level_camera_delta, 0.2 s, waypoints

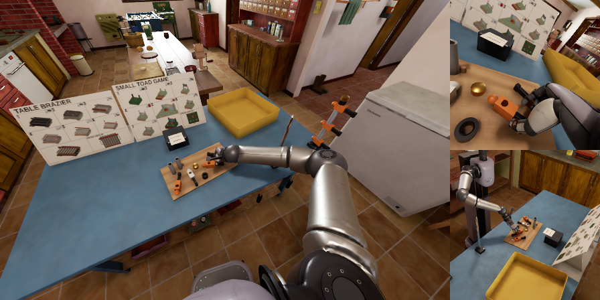R -49 600 455, -34 94 -4, -9 0 100, 21, tips 12 16 104, 13 63 106, 5 37 62, -8 34 55. Base. Head -15 49. Camera 659, 0 75 66, 100 0 0

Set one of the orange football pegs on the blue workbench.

R490525500501500501491t500506500i500493499m500500499r500500500 B500500500 E502498
